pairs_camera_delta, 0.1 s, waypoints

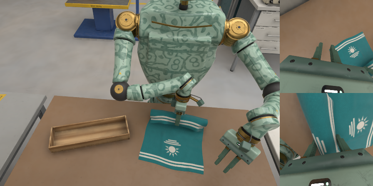R 189 128 980, -5 83 56, -26 53 -81, 61. L 289 254 689, -43 82 38, -60 -58 55, 25. Base. Camera 1627, 0 -70 -71

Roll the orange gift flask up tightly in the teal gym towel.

R: position x=+1 y=-5 z=+7 rotation rx=+2.9 ry=+1.3 rz=-0.1 grip=-10 | L: position x=+0 y=+0 z=-1 | base forward=+0 left=+0 turn_left=+0.0
